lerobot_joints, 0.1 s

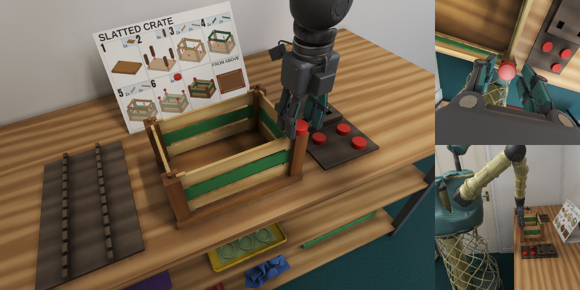R joints 133 33 26 136 92 41 -86, 505 -184 985, 1 0 -100, -21 -98 0, 52. Torso joints 754. Base. Camera 231 170 1361, 61 -35 -71, -57 -82 -9
{"j1.pos": 132.5, "j2.pos": 33.0, "j3.pos": 26.0, "j4.pos": 136.2, "j5.pos": 92.2, "j6.pos": 40.8, "j7.pos": -86.1, "grip.pos": 46, "t1.pos": 753.7, "forward.pos": 0.0, "left.pos": 0.0, "turn_left.pos": 0.0}

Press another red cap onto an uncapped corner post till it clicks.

{"j1.pos": 135.8, "j2.pos": 35.4, "j3.pos": 25.6, "j4.pos": 136.3, "j5.pos": 96.0, "j6.pos": 42.7, "j7.pos": -90.9, "grip.pos": 46, "t1.pos": 753.7, "forward.pos": 0.0, "left.pos": 0.0, "turn_left.pos": 0.0}
